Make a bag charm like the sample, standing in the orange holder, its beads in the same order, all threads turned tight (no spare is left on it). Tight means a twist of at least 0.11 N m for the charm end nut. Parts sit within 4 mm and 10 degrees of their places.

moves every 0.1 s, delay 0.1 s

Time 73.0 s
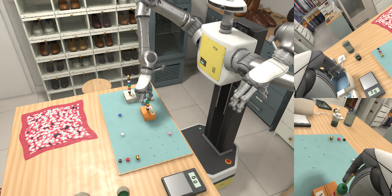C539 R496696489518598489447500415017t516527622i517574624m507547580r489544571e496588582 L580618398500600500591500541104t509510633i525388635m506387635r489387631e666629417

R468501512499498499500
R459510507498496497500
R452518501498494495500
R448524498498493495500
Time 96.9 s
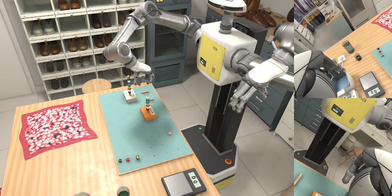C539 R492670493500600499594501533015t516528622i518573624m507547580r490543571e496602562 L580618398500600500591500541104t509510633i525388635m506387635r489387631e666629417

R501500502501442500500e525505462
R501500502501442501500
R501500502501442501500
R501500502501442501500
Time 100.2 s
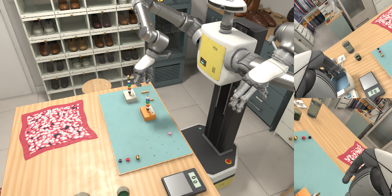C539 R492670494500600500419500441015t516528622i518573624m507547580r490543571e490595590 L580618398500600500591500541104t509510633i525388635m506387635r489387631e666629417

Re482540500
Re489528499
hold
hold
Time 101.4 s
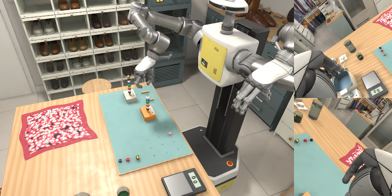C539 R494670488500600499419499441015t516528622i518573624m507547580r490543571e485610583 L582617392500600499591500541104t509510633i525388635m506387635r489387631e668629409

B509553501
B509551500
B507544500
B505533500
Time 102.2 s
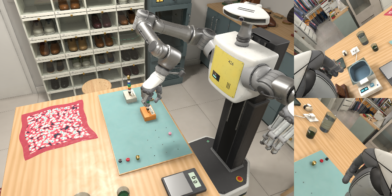C539 R503670455500600500419500441015t516528622i518573624m507547580r490543571e493610553 L591618359500600500591500541104t509510633i525388635m506387635r489387631e676628379

hold
hold
hold
hold
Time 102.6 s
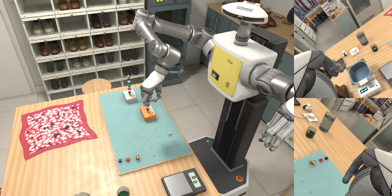C539 R502670456500600500420500441015t516528622i518573624m507547580r490543571e493610553 L591618360500600500591500541104t509510633i525388635m506387635r489387631e677629379

hold
R487512490497498498500 L500498503
R474526476495496496500
R466534469494495494500
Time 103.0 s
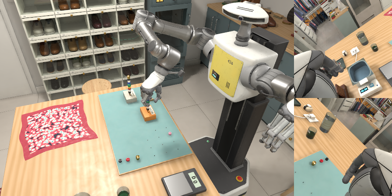C539 R501672454501600498420500440015t516528622i518573623m507547580r490543571e492612552 L591618360500600500591500541104t509510633i525388635m506387635r489387631e676628379

R466534469493495495500
R466533470493495495500
R467532471493496495500
R467532471492496495500 L502498503
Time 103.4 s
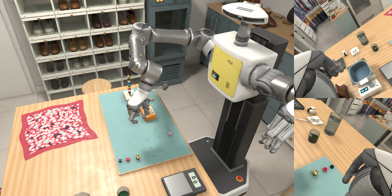C539 R487686440510599492425502434015t516528622i518573623m507547580r490543571e489627548 L591618359500600500591500541104t509510633i525388635m506387635r489387631e677629379

R467533470492495495500
R466534470493495495500
R466533469493496496500
R467532469492496496500
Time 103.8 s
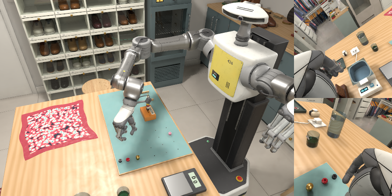C539 R474700427519597485430502429015t516528622i518573623m507547580r490543571e490644540 L591618360500600500591500541104t509510633i525388635m506387635r489387631e677629379

R469531472492496496500
R481521484
R493508495497500500500
hold
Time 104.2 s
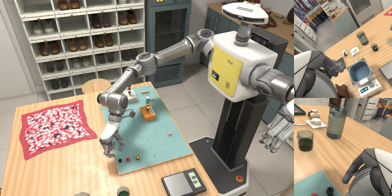C539 R462712415526594479434501425015t516528622i518573623m507547580r490543571e496659527 L591618359500600500591500541104t509510633i525388635m506387635r489387631e677629379

hold
R501499501
hold
R504501498
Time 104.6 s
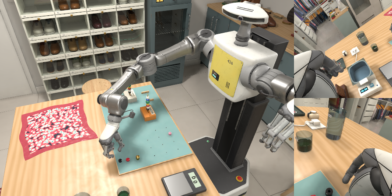C539 R462712415525594477433500425015t516528622i518573623m507547580r490543571e496660527 L591618360500600500591500541104t509510633i525388635m506387635r489387631e677629379

R509504494
R511507492
R510508492
R507508495
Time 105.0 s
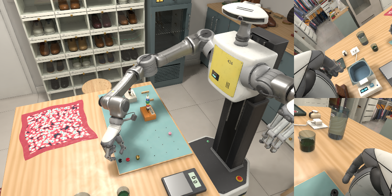C539 R464714413526594477433500425015t516528622i518573623m507547580r490543571e498661525 L591618360500600500591500541104t509510633i525388635m506387635r489387631e677629379

R505508499
R502506501500500500500
hold
hold
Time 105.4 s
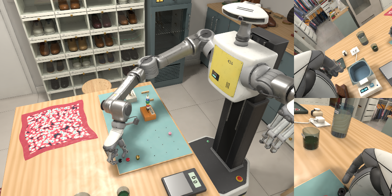C539 R466717411525594477433500425015t516528622i518573623m507547580r490543571e499662523 L591618360500600500591500541104t509510633i525388635m506387635r489387631e677629379

hold
R501499502
hold
R502498501
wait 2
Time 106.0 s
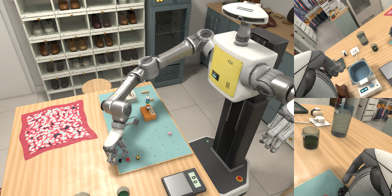C539 R466717411526594477433500425015t516528622i518573623m507547580r490543571e499663523 L591618360500600500591500541104t509510633i525388635m506387635r489387631e677629379

hold
Rt501504500i500497500
Rt501505500i500495500
Rt501505500
Rt501505500i501495500
Rt501505500i501495500
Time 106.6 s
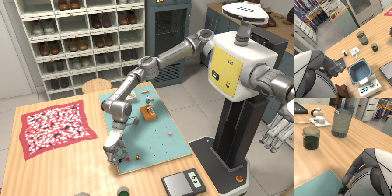C539 R466717411525594477433500425009t517533622i518569624m507547580r490543571e499662523 L591618360500600500591500541104t509510633i525388635m506387635r489387631e677629379

Rt501505500i501495500
Rt501505500i500495500
Rt501505500i500495500
Rt500501499i500499499
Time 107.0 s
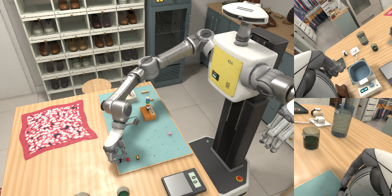C539 R466717411526594477433500425001t518538623i519564624m507547580r490543571e499662523 L591618360500600500591500541104t509510633i525388635m506387635r489387631e677629379

R501499502t501504498i501496497m500500498r500500499
Rt500505498i501495497m500500496r500500497
hold
R501495502m500500497r500500497
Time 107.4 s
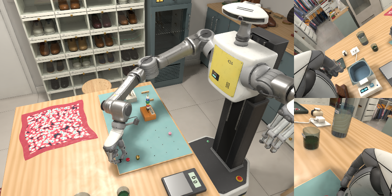C539 R466717411526594477433500425001t518538622i519564624m507547578r490543570e499662523 L591618360500600500591500541104t509510633i525388635m506387635r489387631e677629379

R501489502m500500497r500500497
R502483505m500500497r500500497
R503479511500501500500
R505477524500502500500m500500497r500501497
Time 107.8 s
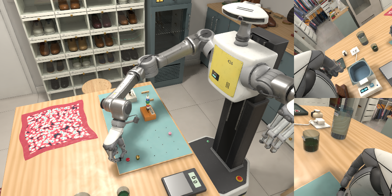C539 R466714411525594477433500425001t518538623i519564624m507547574r490544566e498660524 L591618360500600500591500541104t509510633i525388635m506387635r489387631e677629379

R508477539500504500500
R510478551500505500500
R511478554500506499500m500501498r499501499
R511479554500506499500
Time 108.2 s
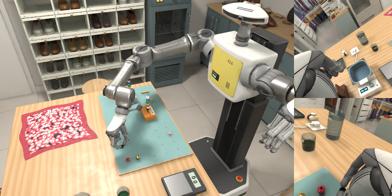C539 R469705425523594475429499429001t518538623i519564624m507547571r490544563e490652542 L591618360500600500591500541104t509510633i525388635m506387635r489387631e677629379

R511479553501505499500
R511479553501505499500
R511479553501505499500
R511479554501505499500
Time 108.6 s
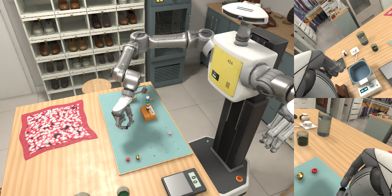C539 R473697447521594473423499436002t518538623i519564624m507548570r489545562e485642564 L591618360500600500591500541104t509510633i525388635m506387635r489387631e677629379

R512479554501505499500
R515479552501506499500
R519479550501506499500
R525479548501506499500
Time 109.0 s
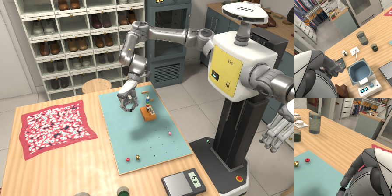C539 R477688468519594471418499443002t518538623i519564624m507548570r489545562e487634585 L591618360500600500591500541104t509510633i525388635m506387635r489387631e677629379

R530479545501505499500
R533480540500505499500t500506498
R533483534501505499500
R526488524501504499500
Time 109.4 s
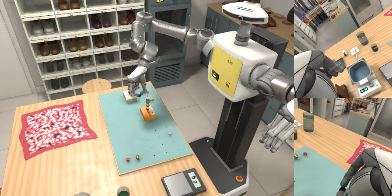C539 R489680486517594469414499450002t518538623i519564624m507548570r489545562e493627602 L591618360500600500591500541104t509510633i525388635m506387635r489387631e677629379

R514494512
R504498504
hold
hold
